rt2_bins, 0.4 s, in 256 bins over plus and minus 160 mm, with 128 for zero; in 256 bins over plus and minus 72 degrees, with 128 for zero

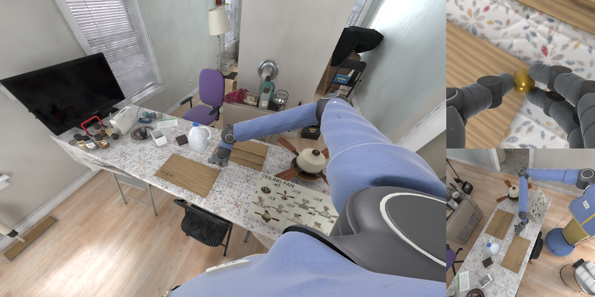R 738 -253 890, 45 -1 -89, -36 -92 -17, 13, tips 0 -18 175, 15 18 177, -15 18 177. Base. Head -23 46. Camera 131 -39 1697, 64 -27 -72, -39 -92 0

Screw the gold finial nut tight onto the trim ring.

0 102 57 145 122 129 127 255 128 128 128 128 128 128 128 128 128 128 128 128 128 128
